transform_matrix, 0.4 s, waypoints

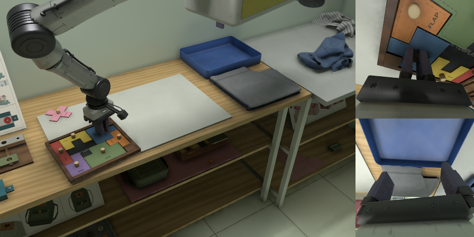R 351 -400 211, 0 0 -100, 0 -100 0, 94. L 307 325 36, 0 0 -100, -12 99 0, 11. Base. Camera -581 831 826, 57 -56 -60, -70 -71 1
right matrix: 1.000 0.000 0.000 0.351 0.000 -1.000 -0.001 -0.400 0.000 0.001 -1.000 0.211; gripper: 0.094
left matrix: -0.992 -0.123 0.000 0.307 -0.123 0.992 -0.002 0.325 0.000 -0.002 -1.000 0.036; gripper: 0.011
base: 0.000 0.000 0.000

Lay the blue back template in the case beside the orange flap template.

right matrix: 1.000 0.000 0.000 0.351 0.000 -1.000 -0.001 -0.400 0.000 0.001 -1.000 0.212
left matrix: -0.992 -0.123 0.000 0.307 -0.123 0.992 -0.004 0.325 0.001 -0.004 -1.000 0.035; gripper: 0.024
